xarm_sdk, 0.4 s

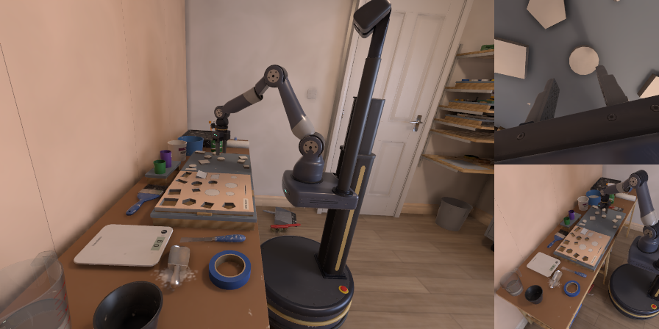R 511 -190 105, 0 1 -100, -52 -85 0, 52. Base. Camera 414 1051 484, -4 -94 -34, -100 2 7
arm.set_servo_cartesian([511.4, -190.3, 105.5, -179.7, 0.2, -31.4])
arm.set_gripper_position(402)
base.move(0.0, 0.0, 0.0)

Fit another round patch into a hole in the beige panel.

arm.set_servo_cartesian([511.2, -207.3, 98.2, -179.8, -0.2, -28.4])
base.move(0.0, -0.1, 0.0)
